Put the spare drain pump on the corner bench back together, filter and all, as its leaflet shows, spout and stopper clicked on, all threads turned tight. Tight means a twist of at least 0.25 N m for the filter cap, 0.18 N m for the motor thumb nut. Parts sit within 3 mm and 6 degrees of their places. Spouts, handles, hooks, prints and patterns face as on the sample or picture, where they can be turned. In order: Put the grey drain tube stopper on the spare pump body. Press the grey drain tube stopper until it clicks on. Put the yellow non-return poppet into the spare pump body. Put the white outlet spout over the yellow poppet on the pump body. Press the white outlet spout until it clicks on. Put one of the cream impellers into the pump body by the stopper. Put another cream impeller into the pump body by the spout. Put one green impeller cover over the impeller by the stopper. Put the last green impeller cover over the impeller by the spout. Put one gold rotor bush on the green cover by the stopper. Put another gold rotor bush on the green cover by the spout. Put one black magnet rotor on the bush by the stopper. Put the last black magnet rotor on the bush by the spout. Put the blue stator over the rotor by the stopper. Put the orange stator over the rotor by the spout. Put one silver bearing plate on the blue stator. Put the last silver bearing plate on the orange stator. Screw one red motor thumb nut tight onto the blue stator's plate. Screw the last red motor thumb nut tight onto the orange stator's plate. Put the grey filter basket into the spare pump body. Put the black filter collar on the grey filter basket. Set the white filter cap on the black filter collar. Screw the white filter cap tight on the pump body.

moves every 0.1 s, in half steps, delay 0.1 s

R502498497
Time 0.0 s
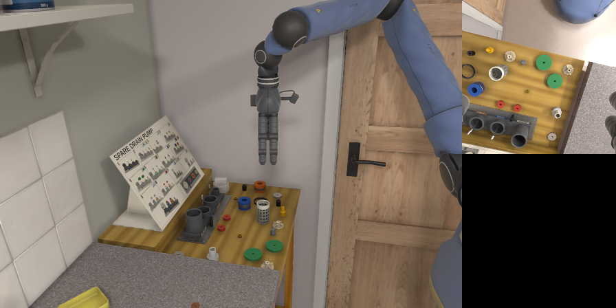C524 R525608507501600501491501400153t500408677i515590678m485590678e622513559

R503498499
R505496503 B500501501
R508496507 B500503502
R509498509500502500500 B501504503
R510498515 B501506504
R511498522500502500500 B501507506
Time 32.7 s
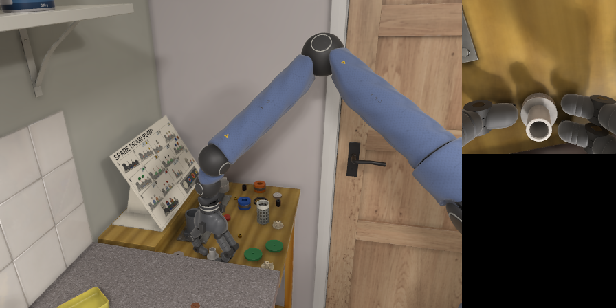C524 R479697491500600500586500448041t500467659i515531660m485531660e565545518

hold
R502496497t500509500i500492500m500491500
Rt500502500i500499500m500499500
Rt500503499i500498500m500498499
R501496498t500502500i500495500m500494500
Ri500495500m500495500
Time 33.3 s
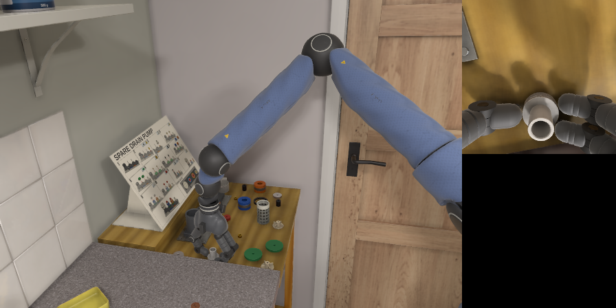C524 R479697491500600500586500448031t500472659i515526660m485525660e565545518

Rt500503500i500495500m500495500
Rt500499500i500495500m500500499
Rt500500499i500499499m500498499
Rt500502499i500498499m500497499
Rt500504498m500497499
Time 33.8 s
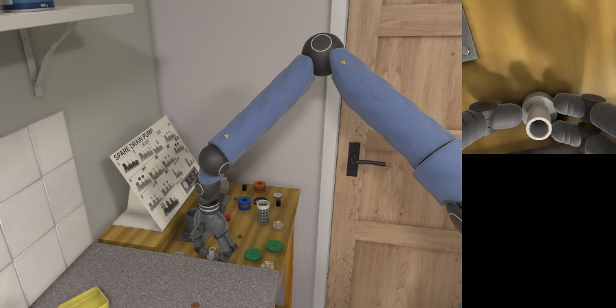C524 R479697491500600500586500448029t500472659i515524660m485523660e565545518

R503486499t500503499i500499499
R502466501
R501440510i500498499
R502418526502502501500t500504499i500497499m500496499
R501412544500506500500
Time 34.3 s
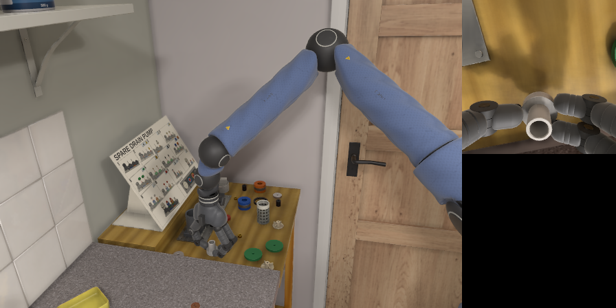C524 R479686494499600500585500448028t500473658i515524660m485523660e571540518

R502416563501508498500
R499426575501508498500i500496499m500495498
R499434584503510499500t500505498
R500442591503512499500
R499450596500512500500
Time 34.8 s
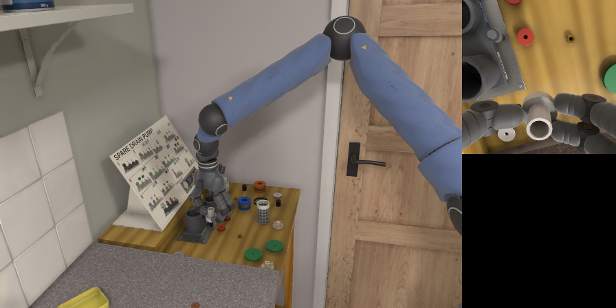C524 R478668514500600500580500441028t500473658i515524660m485523660e581534519

R500460598500512500500i500496498
R501468601503512499500
R500474603503512499500
R500478603503512499500
R501486606503514499500
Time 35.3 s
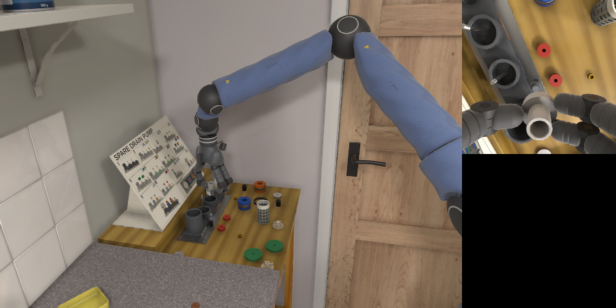C524 R478660541500600499573499432028t500473658i515524660m485523660e583535521

R501494606502514501500
R502502604502512501500
R502510604502512501500
R501522601503512499500
R501534597504512500500
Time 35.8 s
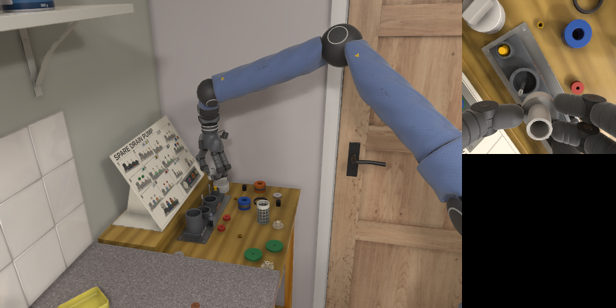C524 R477662569500600499565499424028t500473658i515524660m485523660e577542523

R501550585503510502500
R502564567502508501500
R503566545502506501500
R503556520
R503534504
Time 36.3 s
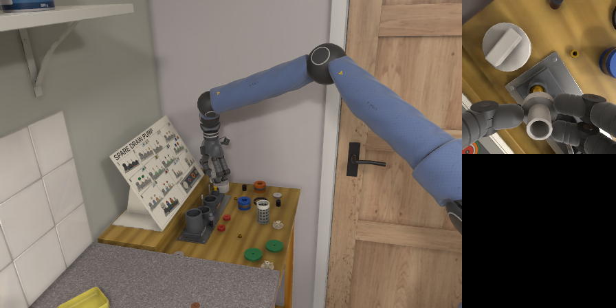C524 R477679586501600500560500420028t500473658i515524660m485523660e571555528

R504510497
hold
R502496497
hold
hold
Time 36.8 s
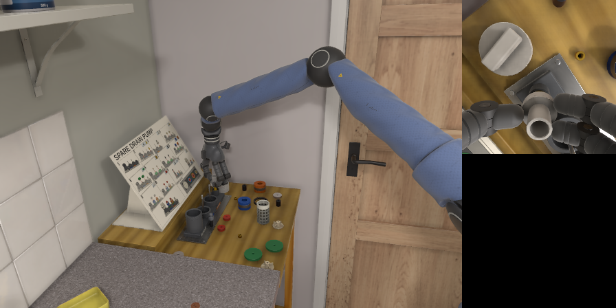C524 R477680586500600500560500420028t500473658i515524660m485523660e571556528

R503504499
R505510498
R505514498t500504499m500494497
R504514497499500502500
R501520498
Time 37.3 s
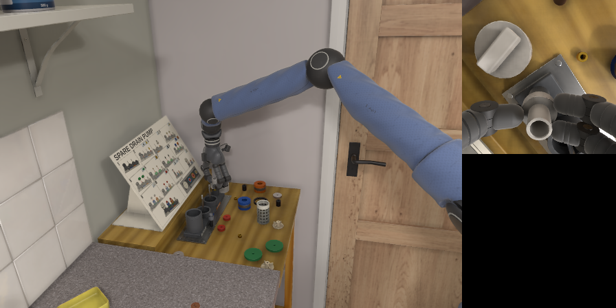C524 R477684586500600500560500420028t500473659i515523660m485522660e571558529

R503524499
R504516497
hold
hold
R503496499
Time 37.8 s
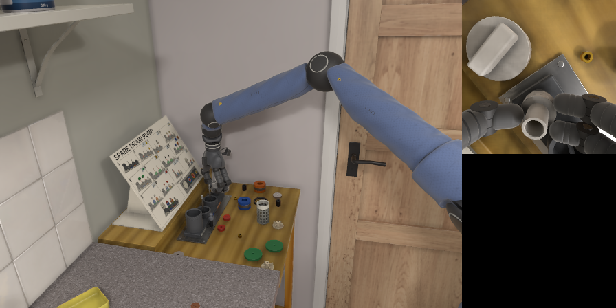C524 R477687586499600500560501420028t500473659i515524660m485522660e571560530

hold
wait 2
Rm500496498
Rt500502499i500498499m500498499
Rt500499500i500501500m500501500
Rt500498500i500502500m500502500
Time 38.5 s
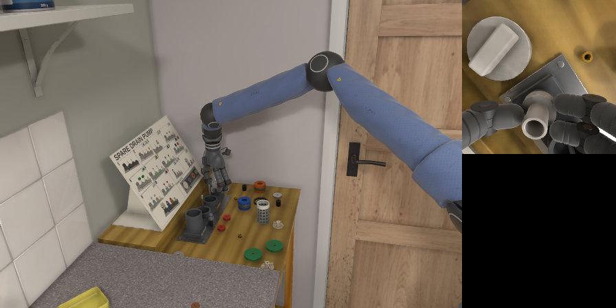C524 R477687586499600500560500420028t500473658i515524660m485522660e571560530

Rt500496500i500504500m500503500
Rt500495500i500505500m500505500
Rt500497500m500506500
hold
hold
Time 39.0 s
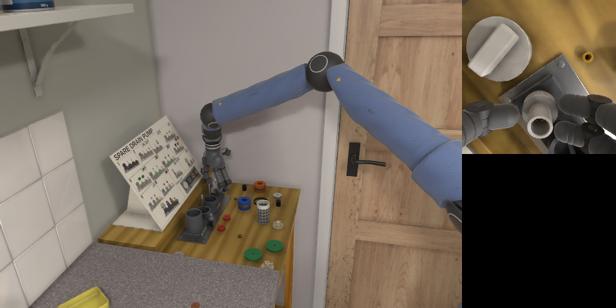C524 R477687586500600500560500420038t500468658i515529660m485528660e571560530

hold
hold
R504482497
R505464496
R507444492
R510432487
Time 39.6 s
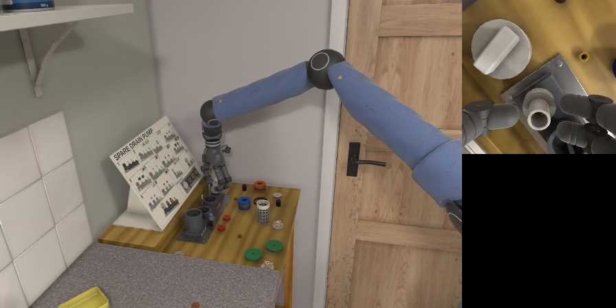C524 R478680585499600500560500420039t500468658i515529660m485530660e573556529

R514448478
R522480473
R522512478499502497500
R514526483
R509528489
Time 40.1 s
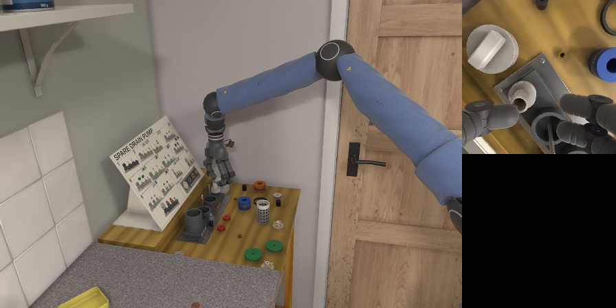C524 R481678580500600500559500419039t500468658i515529660m485530660e577552530

R506522494
R505518496t500500501
R505522496t500500502
R505520498
Rt500499504
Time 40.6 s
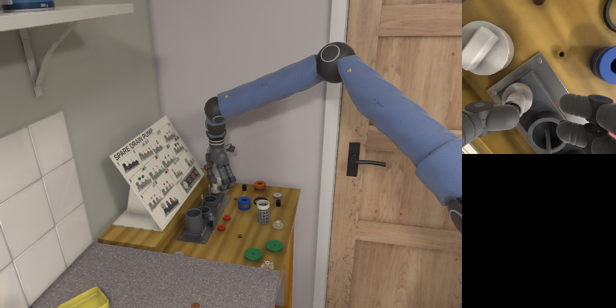C524 R481681580499600501559502419038t500469655i515529660m485530660e578554531

Rt500499505
Rt500499506
Rt500499507
R507508495t500498507
R507496495t500498507
R506494497t500497507
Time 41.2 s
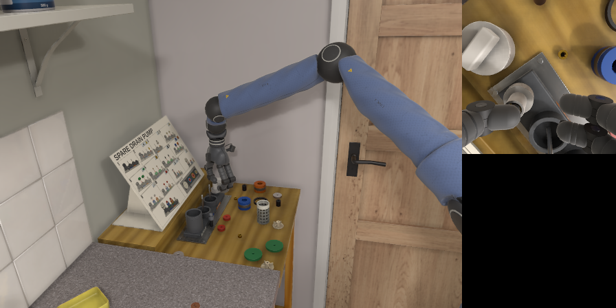C524 R481680580499600501559501419037t500470659i515529660m485530660e578553531

R506496497
R510486487499498497500t500497504
R513474473498496499500
R521468445498494499500t500499500
R531468419498492499500t500501496
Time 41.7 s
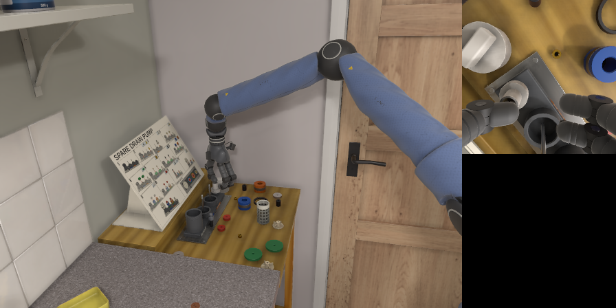C524 R483677577500600500561500420040t500467664i515529660m485530660e582549530

R539478401500490500500
R542488395500488500500t500501496
R540498394498488499500t500501498
R539502396498488499500
R539506396498488499500
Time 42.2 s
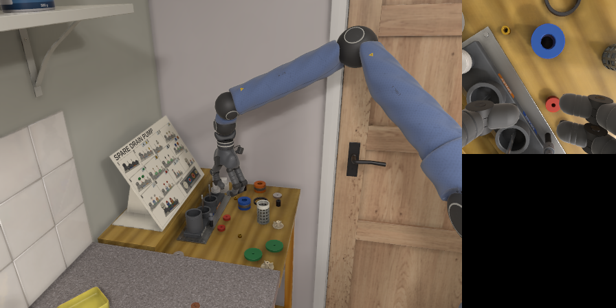C524 R492674551499600501568501427038t500469659i515529660m485530660e596542532

R539506396498490499500
R541508397498490499500
R541510397498488499500
R539512396498488499500
R539514396497490498500
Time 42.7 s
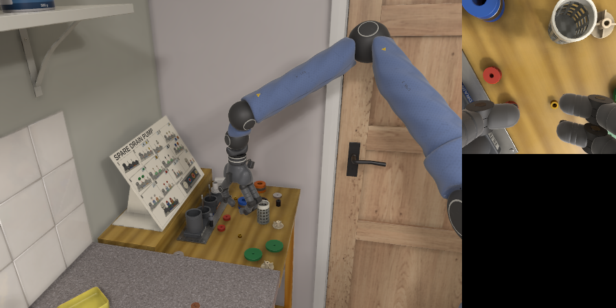C524 R503677524499600501575501434038t500469658i515529660m485530660e602540532

R539514396498490499500
R541516397498488499500
R541518397498488499500e488502498
R539520401498490499500
R536522401498490499500
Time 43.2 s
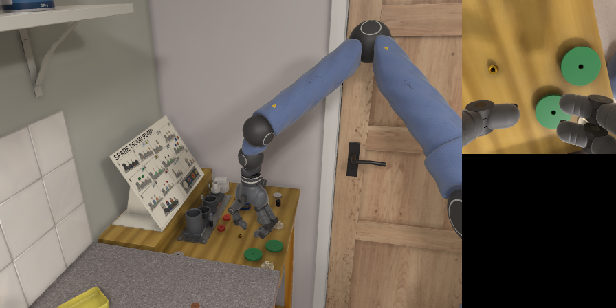C524 R513682497500600501582501442038t500469658i515529660m485530660e600539531

R536524406498490499500
R530524425498492499500
R521522450497494501500
R512514475
hold
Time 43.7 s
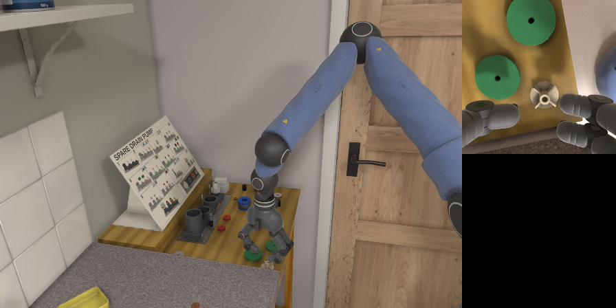C524 R520689479500600501586500448038t500469658i515529660m485530660e594541531

hold
hold
R501510498t500505500i500495500m500495500
R502522497498498499500
R504526497i500495500
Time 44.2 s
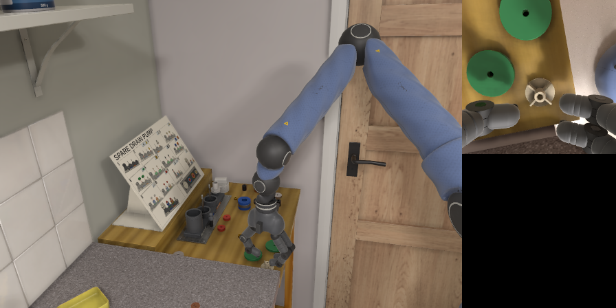C524 R520692478500600500586500449032t500472659i515526660m485527660e593543531

R503520499t500503500i500495500m500495500
R503510499i500495500m500495500
Rt500502500
Rt500503500
Rt500499500m500499500
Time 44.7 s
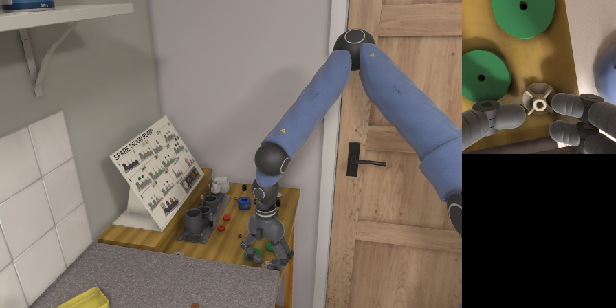C524 R520695478500600499586499449022t500476659i515520660m485521660e591545532

Rt500501499i500498499m500498499
R503498499t500504500i500495500m500495500
Rt500505500
Rt500505500i500495500
Rt500504500i500495500m500496500
Rt500504500i500495500m500495500
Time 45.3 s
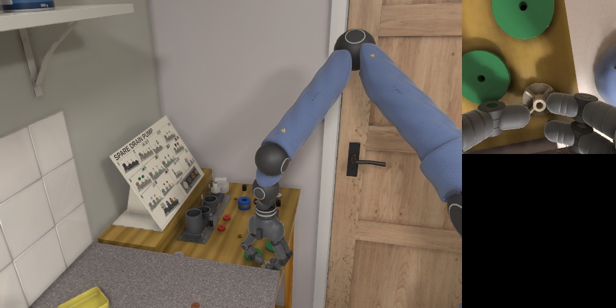C524 R520695478500600499586499449013t500481658i515515660m485516660e592545532

Rt500504500i500495500
Rt500504500i500495500m500495500
Rt500499500i500499500m500495500
Ri500500499m500495500
R503498499t500502498i500498498m500500499
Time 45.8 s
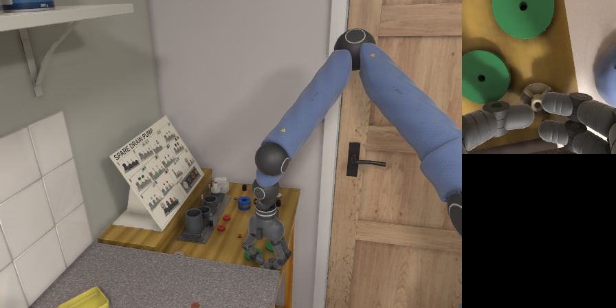C524 R520695478500600499586499449005t500483659i515512661m485509660e592545532

Rt500504498i500496498m500500499
R503494499
R500476500
R494454506502502501500e518476492
R483432523502504501500e527466488
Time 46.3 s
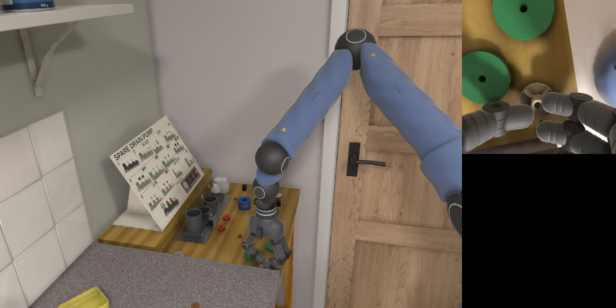C524 R520692479500600499586499449004t500484659i515512661m485508659e594542531

R469420540500506500500t500503499
R455424557500510500500
R446434568500512500500
R442444575501512498500
R440452579503512499500
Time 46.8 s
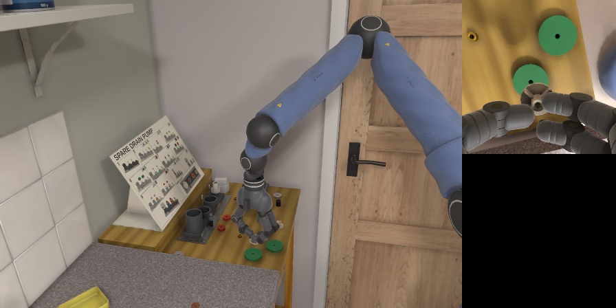C524 R509674492500600499582499442004t500484659i515512661m485508659e600535529

R439460581502514501500
R437464580502514501500
R438470582502514501500
R436474583503514502500
R437478584503514502500
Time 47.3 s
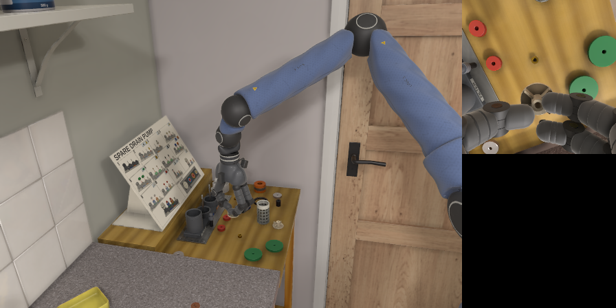C524 R490664517500600499573499431004t500484659i515512661m485508659e593534525

R437482584502514501500
R435486585502514501500
R435492585503514502500
R437500584503514502500
R444508576502514501500
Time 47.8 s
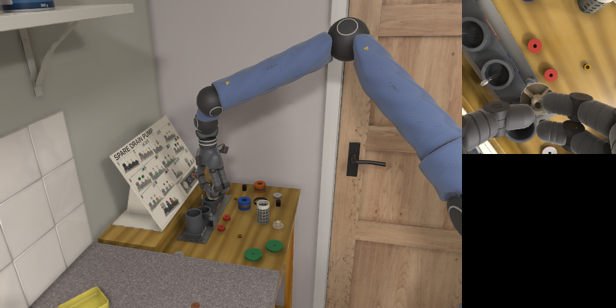C524 R474662537501600500564499423004t500484659i515512661m485508659e578538521

R460518556502510501500
R475522532503506504500
R490514513
R501500503
hold
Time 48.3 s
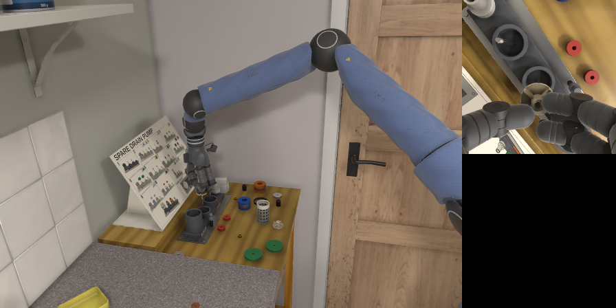C524 R466666548500600500559500419004t500484659i515512661m485508659e571543520

hold
R502506497
R502514497
R504516497
R504518497500500500500
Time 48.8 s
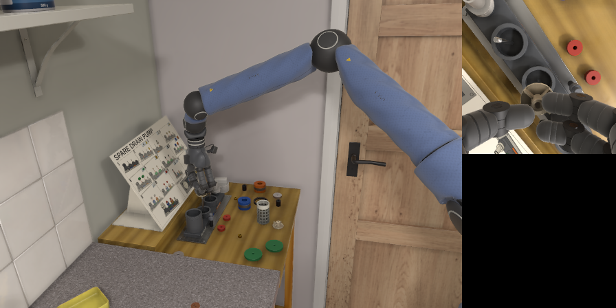C524 R466669548500600500559500419004t500484659i515512661m485508659e571544521

R504530497
R502546497
R501556498
R503560499
R504554497
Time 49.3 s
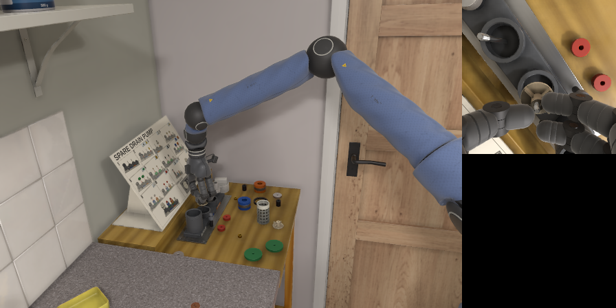C524 R466680548500600500559500419004t500484659i515512661m485508659e568550523

R504544497
R504522497500500500500
R504506497
hold
hold
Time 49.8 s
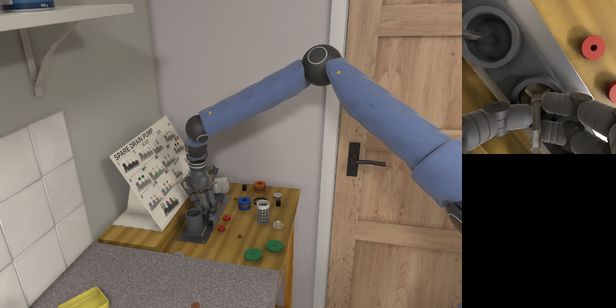C524 R466689548500600500559500419004t500484659i515512661m485508659e567554524

Rt500502499i500498499
Rt500500499i500500501
Rt500498500i500502500m500502500
Rt500497500i500503500m500503500
Rt500495500i500505500m500505500
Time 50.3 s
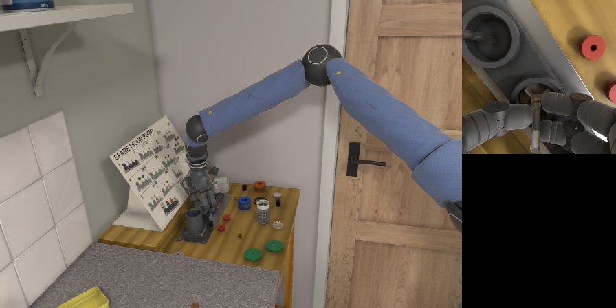C524 R466689548500600500559500419006t500482659i515512661m485509659e567554524

Rt500494500i500508500m500508501
Ri500508500m500508501
Rt500496500i500508500
hold
hold
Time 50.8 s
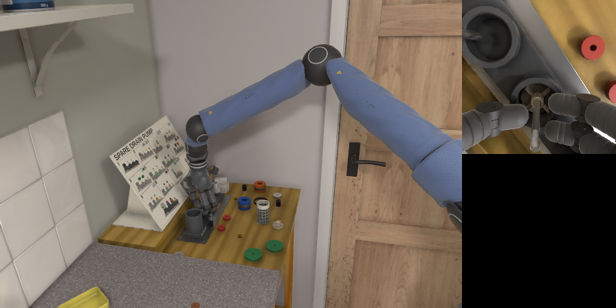C524 R466689548500600500559500419020t500477658i515521659m485518660e567554524

R503486499
R503466499t500502501i500500501
R502438497t500505499i500498500m500498500
R504412497t500509497i500495498m500495498
R509394496500502500500t500502499i500499499m500499500
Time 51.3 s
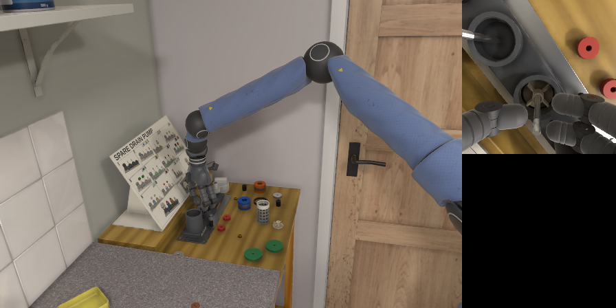C524 R466680548500600500559500419018t500479658i515521660m485518660e570548523

R517390494500504500500t500499501i500499501m500502501
R534400492501510498500i500500501
R552408488501516498500
R571424484500520500500e564464508
R586442481498524499500e576466512
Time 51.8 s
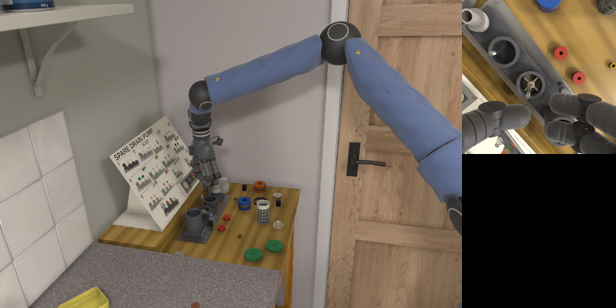C524 R477653545499600501550501414017t500480659i515519660m485519660e585535522

R596460480499526497500e576466508
R599478477499528497500e578468504
R602494477499530497500e583484516
R602508477498530499500e585506531
R601522478498530499500
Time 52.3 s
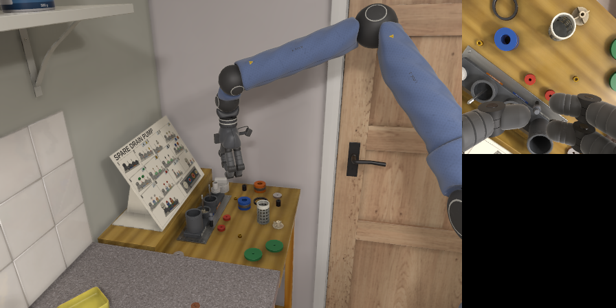C524 R499648541499600501529501404017t500480659i515519660m485519660e610528526

R599538477499530497500
R594550479499528497500
R585562479499526497500
R577572481498522499500
R563582485500518500500e532542529
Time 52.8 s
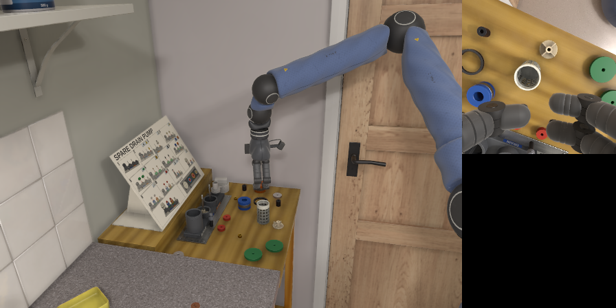C524 R524661536499600500504500400017t500480659i515519660m485519660e630537536

R552588488501514498500
R537592491501510498500
R523584492500506500500
R514566496
R506540497500502500500
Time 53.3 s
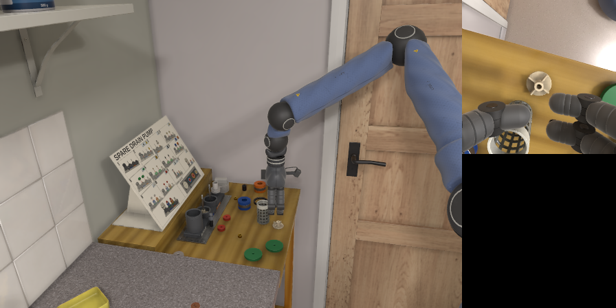C524 R534686534500600500494500400017t500480659i515519660m485519660e631548542

R504516497
hold
hold
hold
R502510501
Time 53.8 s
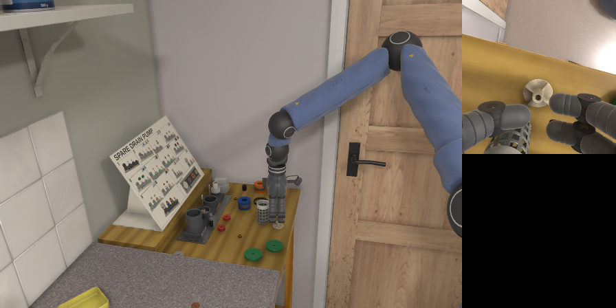C524 R534689534500600500493500400017t500480659i515519660m485519660e630549543

R502522501
R500526500
R501520498
R501510498
hold
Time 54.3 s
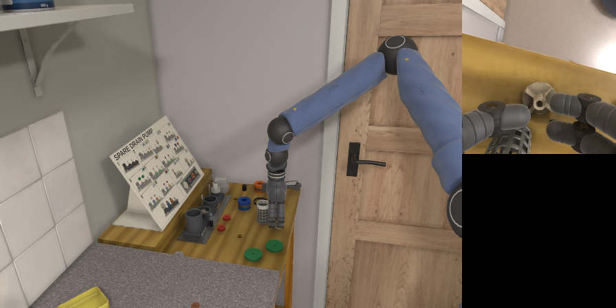C524 R534695534500600500493500400017t500480659i515519660m485519660e628553545

hold
R504496497
Rt500505500i500496500m500496500
Rt500506500i500495500m500495500
Rm500495500
Rt500504500i500495500m500495500
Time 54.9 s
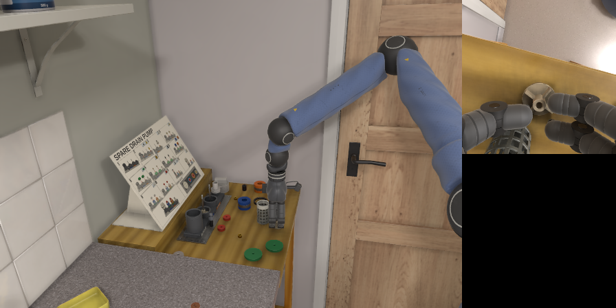C524 R534695534500600500493500400009t500484659i515516660m485515660e628553545

Rt500503500i500495500m500495500
Rt500498500i500499500m500495500
Ri500500499m500495499
Rt500501498i500498498m500500499
R503494499t500504498i500497499m500500499
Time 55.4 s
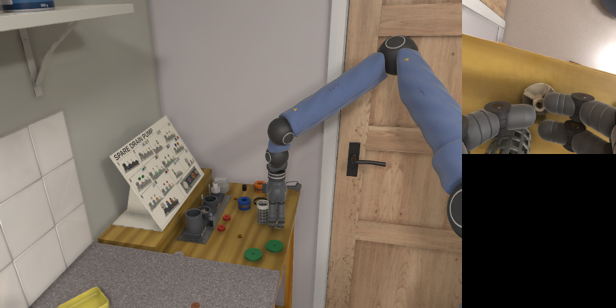C524 R534695534500600500493500400005t500484659i515513660m485509660e628553545

R503476499
R502454497
R502424497i500496498
R501404498
R494398503500498500500e514452471
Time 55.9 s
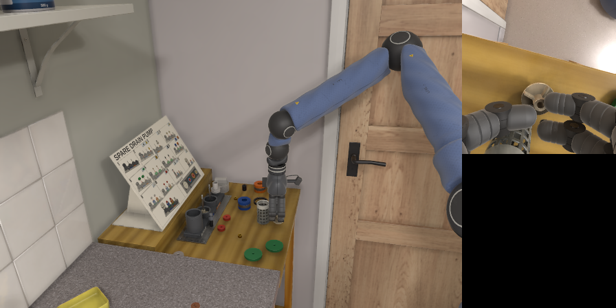C524 R534683534500600500493500400004t500486658i515514661m485509659e633545541

R482404508500496500500e500458475
R455420523498490499500e471472482
R431440537498486499500
R416462545500484500500
R412474547500484500500
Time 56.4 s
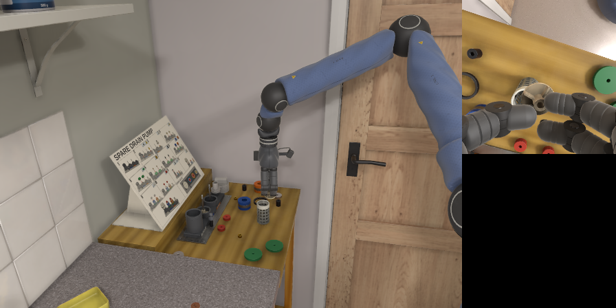C524 R523663540500600499501499400004t500486658i515514661m485509659e625537535

R412482547502484501500
R416488545502484501500e413520495
R418492544502484501500e416522495
R420498545501486503500t500502500i500495497e413518488
R423502544501486503500e409514482
